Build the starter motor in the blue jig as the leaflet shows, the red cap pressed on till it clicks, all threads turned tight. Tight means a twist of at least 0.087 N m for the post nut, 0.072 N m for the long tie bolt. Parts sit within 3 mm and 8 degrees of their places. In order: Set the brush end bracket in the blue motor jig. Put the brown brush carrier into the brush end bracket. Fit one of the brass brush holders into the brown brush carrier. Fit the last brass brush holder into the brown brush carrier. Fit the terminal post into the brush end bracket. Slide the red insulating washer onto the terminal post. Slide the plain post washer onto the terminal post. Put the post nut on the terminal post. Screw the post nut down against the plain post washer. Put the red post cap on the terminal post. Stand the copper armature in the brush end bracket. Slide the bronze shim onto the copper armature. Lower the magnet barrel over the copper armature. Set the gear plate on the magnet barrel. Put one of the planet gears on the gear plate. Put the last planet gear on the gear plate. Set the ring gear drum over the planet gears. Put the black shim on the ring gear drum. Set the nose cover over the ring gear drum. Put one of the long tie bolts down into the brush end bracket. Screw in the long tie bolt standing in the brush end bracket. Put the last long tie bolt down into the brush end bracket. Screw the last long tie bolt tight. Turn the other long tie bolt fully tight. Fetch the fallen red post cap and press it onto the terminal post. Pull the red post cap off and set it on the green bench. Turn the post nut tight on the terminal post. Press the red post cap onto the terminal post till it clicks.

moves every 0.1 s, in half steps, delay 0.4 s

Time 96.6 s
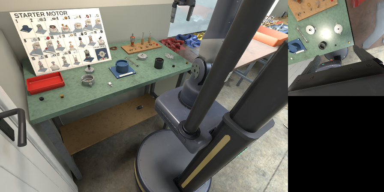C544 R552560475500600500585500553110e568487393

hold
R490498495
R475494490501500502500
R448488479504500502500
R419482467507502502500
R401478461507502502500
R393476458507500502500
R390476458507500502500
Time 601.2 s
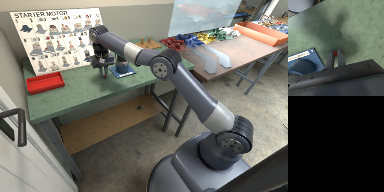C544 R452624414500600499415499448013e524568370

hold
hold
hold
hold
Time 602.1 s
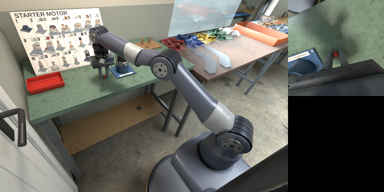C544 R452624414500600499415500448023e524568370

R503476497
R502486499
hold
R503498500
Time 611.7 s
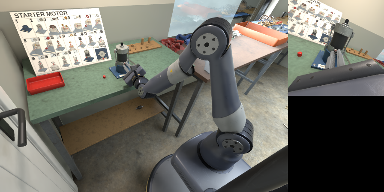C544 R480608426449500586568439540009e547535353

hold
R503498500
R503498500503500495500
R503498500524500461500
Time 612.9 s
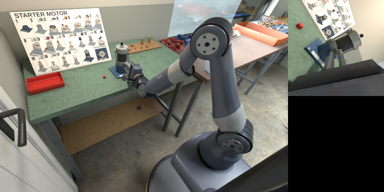C544 R480608426449501586506400504016e548535353

R500498500558500405500
R501500502558500405500
R503498500557502404500
R502498499557502406500
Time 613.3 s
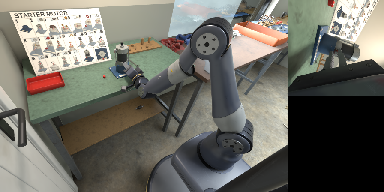C544 R480608426449500586440428464016e547535354

R502498499558500405500
R503500500558500402500
R503498500557500404500
R502498499555500405500
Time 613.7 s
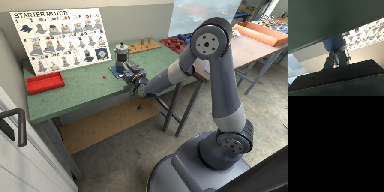C544 R480608426449500586414503449016e547535354

R502498499557500404500
R502500499558500405500
R503500500554500412490
R503498500532502446500
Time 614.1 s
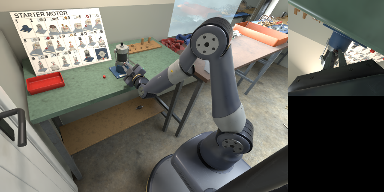C544 R480608426448500585446577467016e548535354

hold
R502502499502500496500
R502502499497498505500
R502502499476498539500
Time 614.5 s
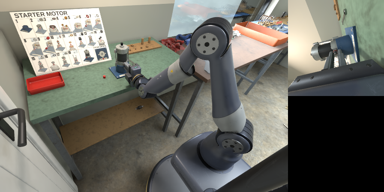C544 R480608426448500585507600504011e548535354

R502500499455500573504
R503500500445500589500
R503502500443500594500
R503502500442500595500
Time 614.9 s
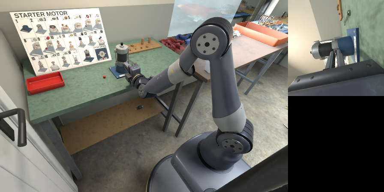C544 R480608426448500585505600503009e548535354

R503502500442500595500
R502502499443498594500
R502502499445500592500
R503500500443500594500
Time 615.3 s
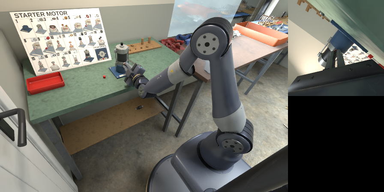C544 R480608426448500586444576466009e548535354

R503500500442500595500
R503502500442500595500
R503502500448500587500
R503502500466500556500
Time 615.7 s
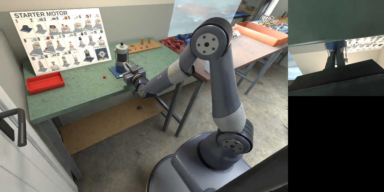C544 R480608426448499586414505448009e547535354

R503502500487500519500
hold
hold
hold
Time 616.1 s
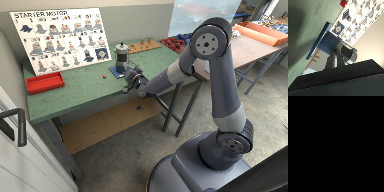C544 R480608426448499586435435460009e547535354

hold
hold
R503502500482500528500
R503502500466500556500
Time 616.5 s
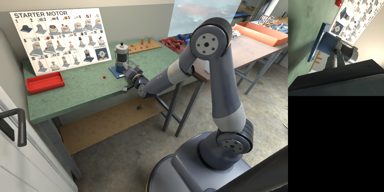C544 R480608426448499586438432462009e547535354

R503502500460500564500
R503502500458500565500
R503502500459500566500
R503502500461500562500
R503502500474500541500
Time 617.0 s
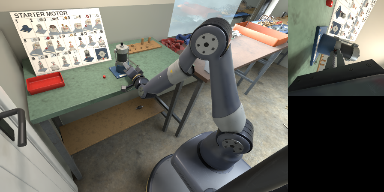C544 R480608426448499586454416471009e547535354

hold
hold
hold
R503502500481500527500
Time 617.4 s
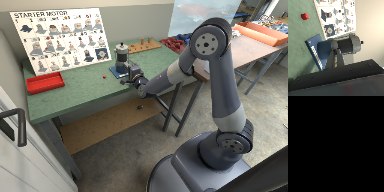C544 R480608426449499586499400498009e547535354

R503502500465500554500
R503502500460500564500
R503502500459500566500
R503502500458500568500
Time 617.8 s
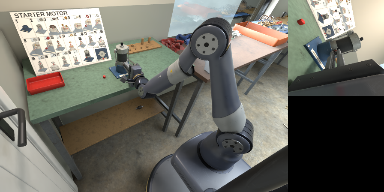C544 R480608426449499586505400502009e547535354

R503502500461500562500
R503502500476500539500
hold
hold
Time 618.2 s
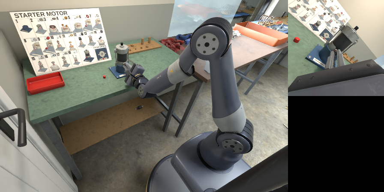C544 R480608426449500586547416528009e547535354

hold
R502502499499500498510
R502502499499500498507
hold
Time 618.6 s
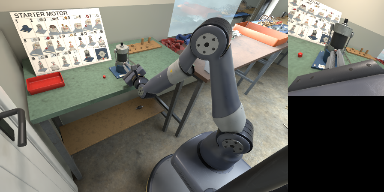C544 R480608426449499586569440541009e547535354

R503498500
R503498500510500484500
R503498500531500450500
R503498500549500421500
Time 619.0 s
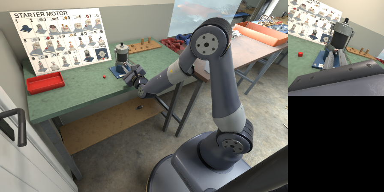C544 R480608426449500586569440541017e547535353

R503498500554500412500
R503498500554502409500
R502498499554502412500
R500498500554500412500
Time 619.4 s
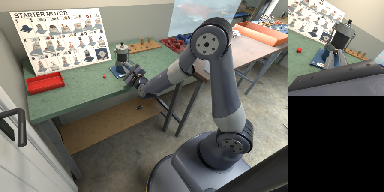C544 R480608426449500586557425534016e547535354

R502500499554500409500
R503500500552502410500
R503498500555502411500
R502498499555500411500
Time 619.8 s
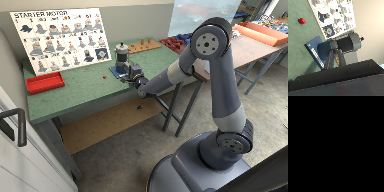C544 R480608426449500586496400497016e547535354

R502498499554500409500
R503498500552500410500
R503498500554500412500
R503500500555500411500
